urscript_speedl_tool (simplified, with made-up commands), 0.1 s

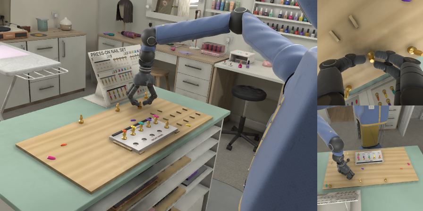R -37 609 1500, -5 100 -2, -95 -5 -31, 19, tips 0 -22 158, 15 20 160, -15 20 160. Base. Camera 1443, 4 37 93, 100 -9 0

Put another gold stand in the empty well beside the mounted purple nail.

speedl(in_tool([0.007, 0.004, 0.018, 0.00, 0.00, 0.00]), a=5)
rq_move(223)
set_thumb([0.000, 0.000, 0.000])
set_index([0.000, 0.000, 0.000])
set_middle([0.000, 0.000, 0.000])
set_base([0.000, 0.000, 0.00])
